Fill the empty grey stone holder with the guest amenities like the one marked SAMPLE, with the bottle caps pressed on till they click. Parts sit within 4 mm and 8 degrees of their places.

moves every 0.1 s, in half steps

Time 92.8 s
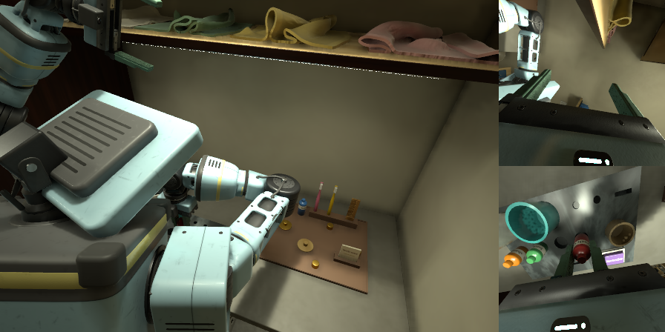C534 R447664400500600500593500462029e523618388 L453523390592532478532405496110e357565388

R500506500500500502500
hold
hold
R500502500
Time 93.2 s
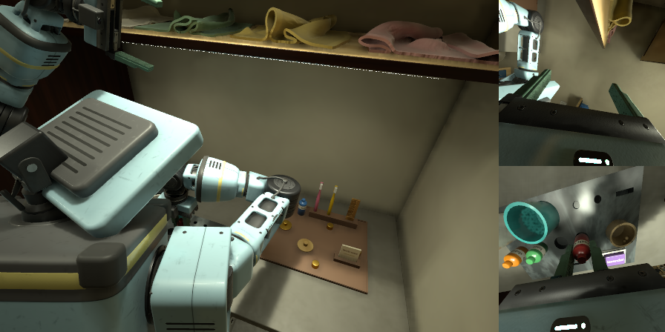C534 R447665400499600500593501462029e523619388 L453523390592532478532405496110e357565388

R500504500
R500506500
R500508500
R500510500
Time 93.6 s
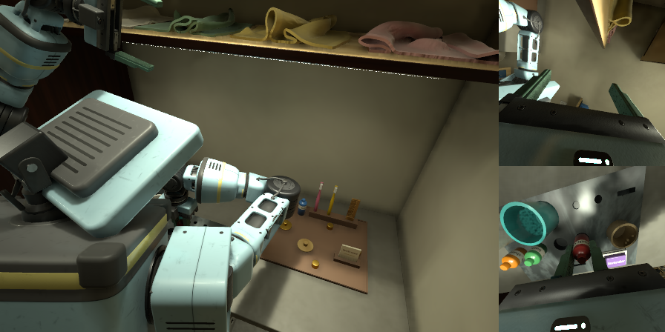C534 R447666400499600500593501462029e523620388 L453523390592532478532405496110e357565388

R500510500e502498500
R500510500
R500510500
R500512500
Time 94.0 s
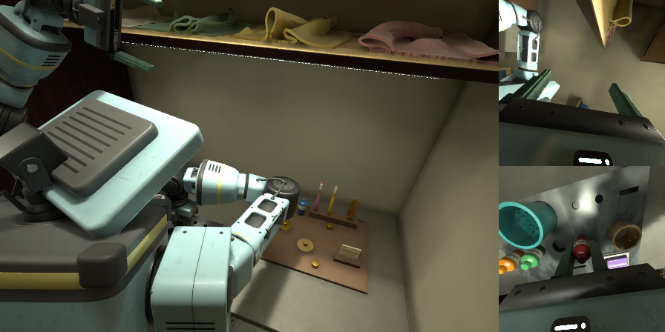C534 R447668400499600500593501462029e523620388 L453523390592532478532405496110e357565388

R500512500
R500512500
R500510500
R500510500
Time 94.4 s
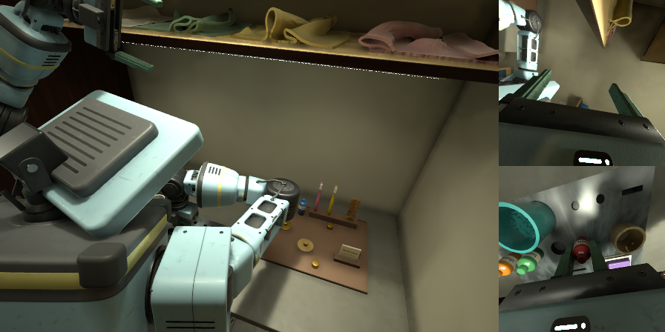C534 R447671400499600500593501462029e523621387 L453523390592532478532405496110e357565388

hold
hold
R500502500500500500510
R500502500500500500507
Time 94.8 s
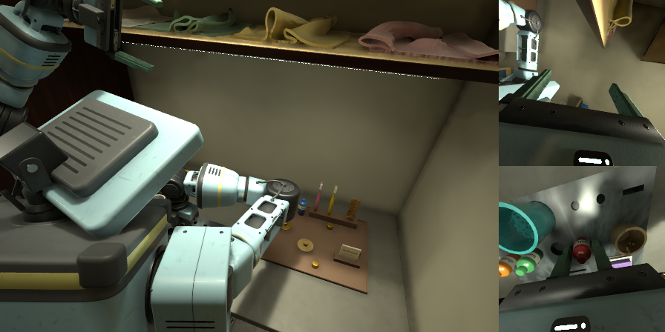C534 R447672400499600500593501462039e523622387 L453523390592532478532405496110e357565388

R500498500
R500484500
R500468500
R500450500
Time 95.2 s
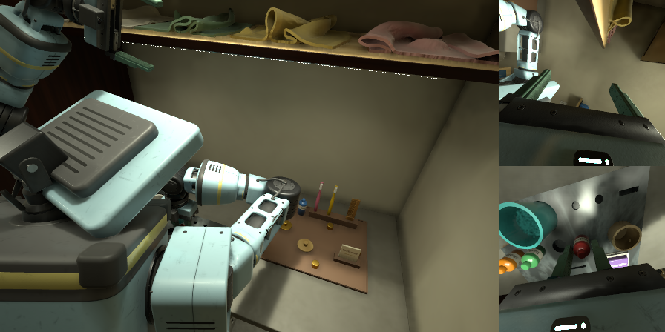C534 R447667400499600500593501462036e523620387 L453523390592532478532405496110e357565388

R506438501
R531438511500494500500
R560444520500488500507
R585460528498484500500
